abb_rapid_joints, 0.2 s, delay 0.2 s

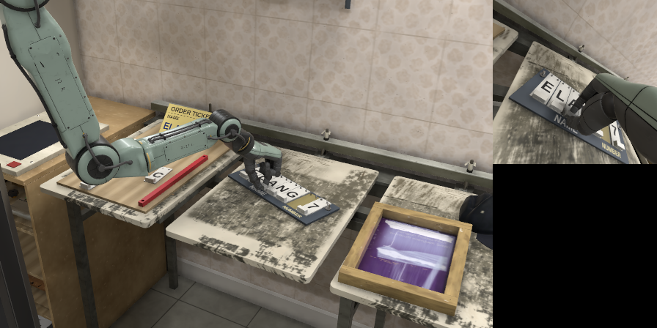R joints -24 7 89 2 -55 -4, 570 251 32, 9 3 -100, 89 45 9, 0, tips 19 42 148, 21 70 150, 8 53 77, -13 52 69. Torso joints 726. Base. Camera 294 -1087 800, 15 87 -46, 99 -16 1
MoveAbsJ [-23.7,6.5,89.2,2.4,-54.6,-4.0], vmax, fine, tool0;
g_MoveTo 0.4;
Set_thumb [19.2,42.0,148.4];
Set_index [21.4,69.6,150.2];
Set_middle [8.1,53.3,77.2];
Set_ring [-13.4,51.7,68.6];
Set_torso [726.1];
Set_base [0.0,0.0,0.0];

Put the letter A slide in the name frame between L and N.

g_MoveTo 7.5;
Set_thumb [19.0,37.0,148.5];
Set_index [20.5,74.9,149.8];
Set_middle [8.1,53.3,78.1];
Set_ring [-13.4,51.1,68.9];
Set_base [-0.3,0.0,0.0];
